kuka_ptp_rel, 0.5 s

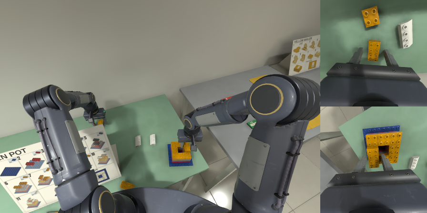R joints -23 41 -7 114 -26 34 32, 400 -96 85, 0 0 -100, -15 99 0, 45. L joints 25 52 -7 71 -17 48 -1, 526 452 22, 0 0 -100, -30 96 0, 64. Torso joints 507. Base. Camera 52 10 759, 67 7 -74, 10 -99 0

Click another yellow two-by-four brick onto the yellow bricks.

R: PTP_REL {A1 -0.11, A2 -3.94, A3 0.84, A4 0.24, A5 0.96, A6 3.75, A7 -1.18}
R: GRIP(66.4)
L: PTP_REL {A1 -0.10, A2 -0.16, A3 0.04, A4 -0.07, A5 0.05, A6 0.42, A7 -0.03}
L: GRIP(0.0)
